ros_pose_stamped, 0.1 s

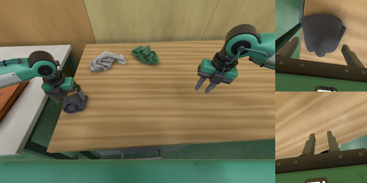R 446 -269 951, 0 8 -100, -32 -95 -8, 30. L 458 324 859, -1 0 -100, 12 -99 0, 110. Base. Head 0 52. Camera 129 0 1338, 61 0 -79, 0 -100 0
right_pose: {position: {x: 0.4456, y: -0.2685, z: 0.9509}, orientation: {x: -0.986, y: 0.161, z: 0.008, w: 0.041}}
right_gripper: {position: 0.0301}
left_pose: {position: {x: 0.4582, y: 0.3236, z: 0.8593}, orientation: {x: -0.998, y: -0.062, z: 0.003, w: 0.000}}
left_gripper: {position: 0.1096}
base: {forward: 0.0000, left: 0.0000, turn_left: 0.000}
head: {pan: -0.001, tilt: 0.907}

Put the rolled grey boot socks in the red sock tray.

right_pose: {position: {x: 0.4457, y: -0.2685, z: 0.9509}, orientation: {x: -0.986, y: 0.161, z: 0.008, w: 0.042}}
left_pose: {position: {x: 0.4581, y: 0.3227, z: 0.8425}, orientation: {x: -0.998, y: -0.062, z: 0.003, w: 0.000}}
left_gripper: {position: 0.1091}
base: {forward: 0.0000, left: -0.0001, turn_left: 0.000}
head: {pan: -0.003, tilt: 0.907}
